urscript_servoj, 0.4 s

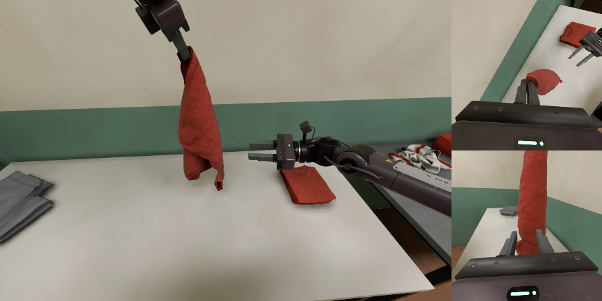R joints 82 58 -93 97 -6 41 68, 566 -60 315, 15 98 -14, 98 -13 14, 40. L joints 150 20 -119 67 -75 38 81, 606 129 581, 53 -16 -83, -75 -55 -37, 3. Torso joints 737. Base. Head 3 39. Camera 142 3 659, 77 4 -63, 5 -100 0
servoj([1.4368, 1.0205, -1.6236, 1.6913, -0.1129, 0.7193, 1.1793]) # right
rq_move(161) # right
servoj([2.6231, 0.3408, -2.0798, 1.1738, -1.3106, 0.6579, 1.4192]) # left
rq_move(249) # left
set_torso([0.737])
set_base([0.000, 0.000, 0.0000])
set_head([0.0516, 0.6820])

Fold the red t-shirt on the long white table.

servoj([1.3978, 1.0882, -1.6085, 1.8058, -0.0755, 0.5825, 1.2050]) # right
servoj([2.6104, 0.3061, -2.0750, 1.1435, -1.3210, 0.6434, 1.6182]) # left
rq_move(255) # left
set_base([0.000, 0.000, -0.0001])
set_head([0.0497, 0.6842])
